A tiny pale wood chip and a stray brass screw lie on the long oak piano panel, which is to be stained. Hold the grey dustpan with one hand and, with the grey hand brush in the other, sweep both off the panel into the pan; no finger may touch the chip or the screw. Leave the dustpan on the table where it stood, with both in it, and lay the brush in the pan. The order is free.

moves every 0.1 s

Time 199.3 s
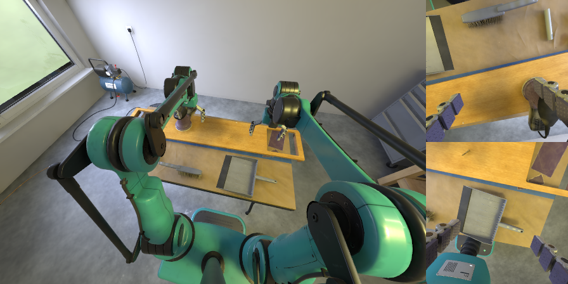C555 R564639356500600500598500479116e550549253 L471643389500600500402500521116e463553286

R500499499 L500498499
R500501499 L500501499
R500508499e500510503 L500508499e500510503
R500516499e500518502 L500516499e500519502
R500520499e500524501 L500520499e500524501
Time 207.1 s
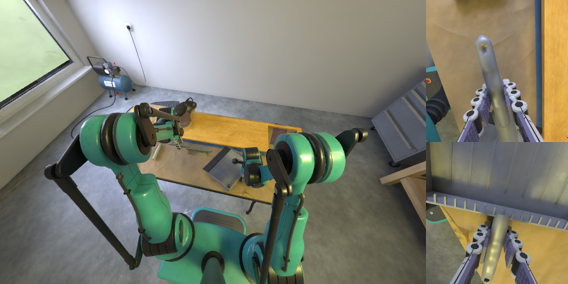C555 R549704326510599492570499572020e546561284 L454679372506600500513500599021e458555291

R469498493500522501500 L540492551502496498500
R472498494500523501500 L540494551501496498500
R474498496500523501500 L540495552501495499500
R476499498501522501500 L540497552502495499500
R478499500501522501500 L540497552502495499500
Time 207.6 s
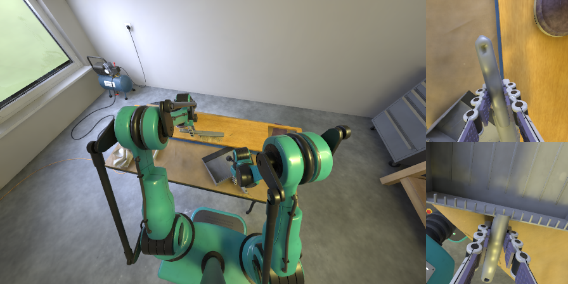C555 R536704324506599489590499543020e540561283 L471677395506600501506499600021e463562304

R480498502501522501500 L540498552502495499500
R481498505501522501500 L540499552502495499500
R482498508500522501500 L540500552502495499500
R483498511501522501500 L539501552502495499500
R483498514501522501500 L539501553502495499500
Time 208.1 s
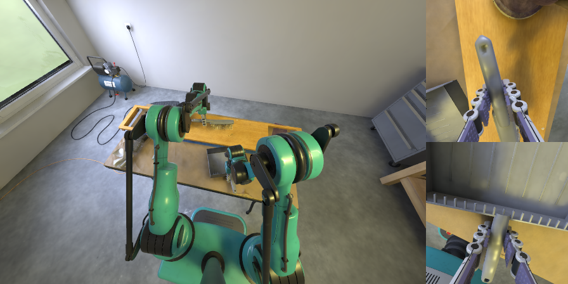C555 R528704327502599488599499510020e538562284 L488677418506600503498497600021e471575319

R484498517501521501500 L538502553502494499500
R486498519501519500500 L538504553502493499500
R489498517501515500500 L537507552503492499500
R492498514501511500500 L535510548503492499500
R496498508 L526513536503492499500
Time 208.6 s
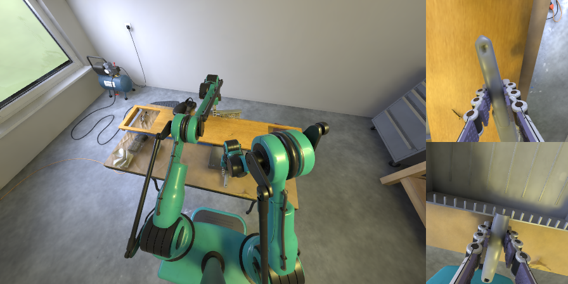C555 R522704334498599488599499483020e536564286 L505680441505600505487495599021e479601334

L516513522503493499500
L507509510502495499500
hold
hold
hold
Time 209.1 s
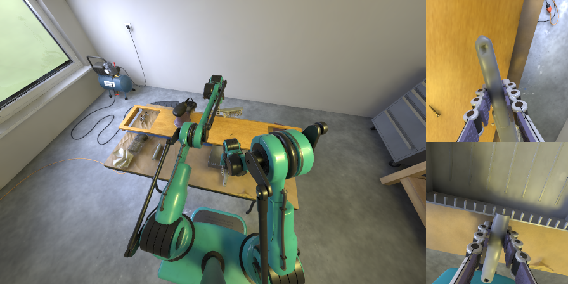C555 R521704335498599488598500481020e536564286 L509684447505600507480494598021e481614338

hold
L500504498
L500511498501500499500
L500516496
L501515493
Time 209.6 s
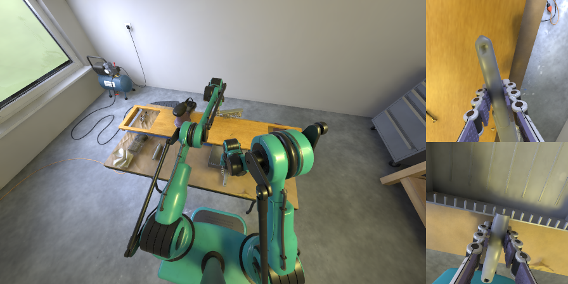C555 R521704335498599488598500481020e536564286 L509689447505600508480493598021e481613338

L502509488500501499500
L503503483499503499500
L504499478499505499500
L504498474499507500500
L503498471499509500500
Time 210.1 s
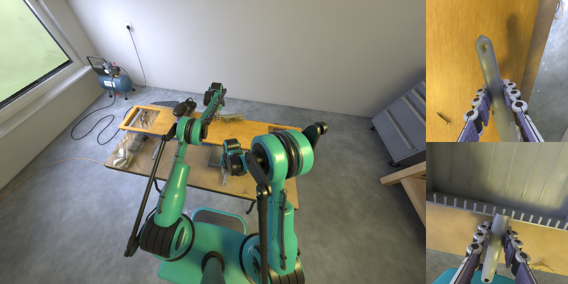C555 R521704335498599488598500481020e536565287 L511691439507600507487494599021e481602334

L502498469499511500500
L501498468499513500500
L500498469499514500500
L499498469499514500500
L498498469499513500500
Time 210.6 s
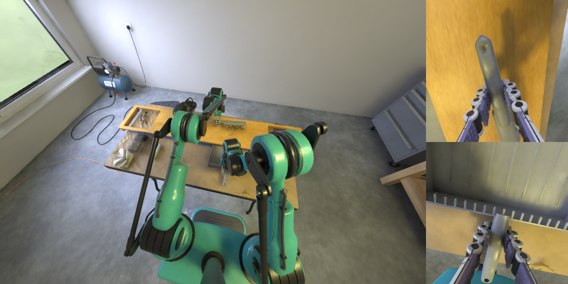C555 R521704335498599488598500481020e536565287 L511691425508600505507494600021e480590328

L496498467499512500500
L495498466498510501500
L493498463498508501500
L493498461
L492498459499503500500
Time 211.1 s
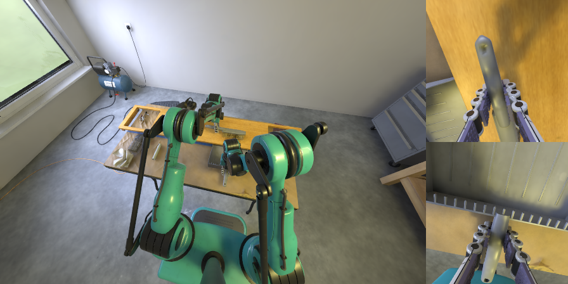C555 R521704335498599488598500481020e536565287 L508691410508600503519496598021e479579320

L492498459
L492498460
L492497461
L491491465498500500500
L489483470
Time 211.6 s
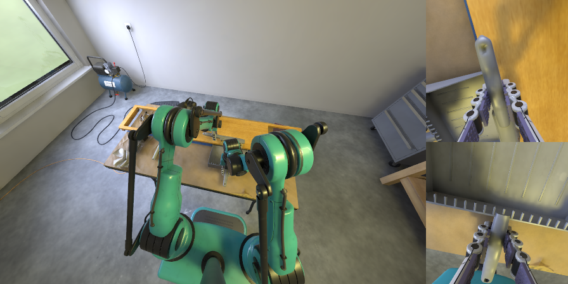C555 R521704336498599488598500481020e536565287 L504690393508600502520497598021e477569311

L485468484
L481458496
L482460505
L486470506
L493483504
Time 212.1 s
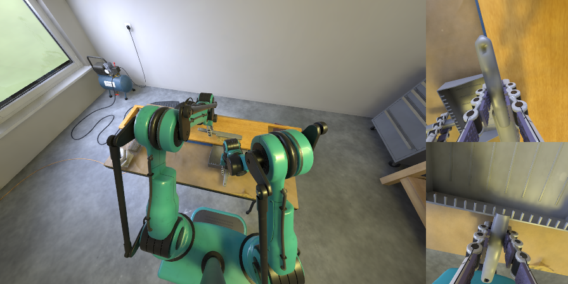C555 R521704336498599488598500481020e536565287 L497676392508600501520498598021e472562303

hold
hold
hold
R502498496501499500500 L501498498500502500500
R504498492501496500500 L502499497500506500500
